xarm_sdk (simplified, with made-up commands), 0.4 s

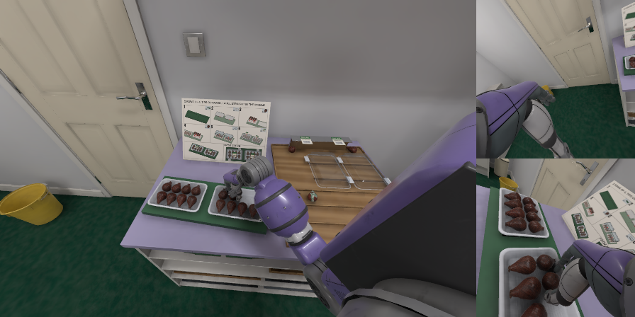R 458 -245 832, -5 -2 -100, 100 5 -5, 24, tips 15 20 124, 15 75 126, 7 43 73, -10 41 64. L 349 471 1181, 0 0 -100, -100 0 0, 96, tips 15 12 123, 21 -106 124, 4 -106 125, -13 -107 122. Base. Head -34 42. Camera 139 -47 1359, 61 -42 -68, -56 -83 0
right.set_servo_cartesian([458.0, -245.0, 831.5, -177.0, 1.0, 93.0])
right.set_gripper_position(215)
right.move_thumb(15.3, 19.7, 124.5)
right.move_index(15.1, 74.6, 125.6)
right.move_middle(6.7, 43.4, 72.6)
right.move_ring(-9.8, 41.0, 64.1)
left.set_servo_cartesian([349.2, 470.6, 1180.6, -179.8, -0.1, -90.0])
left.set_gripper_position(850)
left.move_thumb(15.0, 12.0, 123.1)
left.move_index(21.1, -105.7, 124.2)
left.move_middle(4.0, -106.2, 125.3)
left.move_ring(-12.5, -106.9, 121.5)
base.move(0.0, 0.0, 0.0)
head.move(-34.4, 42.5)

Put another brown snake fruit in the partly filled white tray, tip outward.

right.set_servo_cartesian([456.6, -272.0, 883.5, -177.1, 1.1, 90.2])
right.set_gripper_position(213)
right.move_thumb(15.5, 19.2, 124.5)
right.move_index(15.1, 75.0, 125.5)
right.move_middle(5.7, 43.9, 73.5)
right.move_ring(-9.8, 39.9, 65.5)
left.set_servo_cartesian([349.3, 470.6, 1180.5, -179.8, -0.1, -90.0])
head.move(-34.3, 42.5)
